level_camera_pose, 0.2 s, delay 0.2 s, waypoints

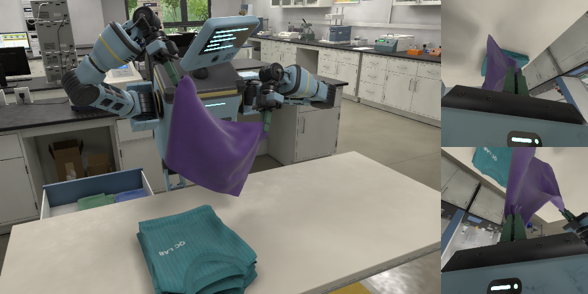R -139 206 1060, 42 83 -36, 27 26 93, 4. L 144 405 1169, -17 83 -53, 62 -33 -71, 3. Base. Camera 1516, -1 37 93, 100 3 0
R465552515542583464527526593004 L536601542483583447562467429003 B500500500

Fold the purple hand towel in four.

R465567517532590469504531595002 L543591550490589456552466421002
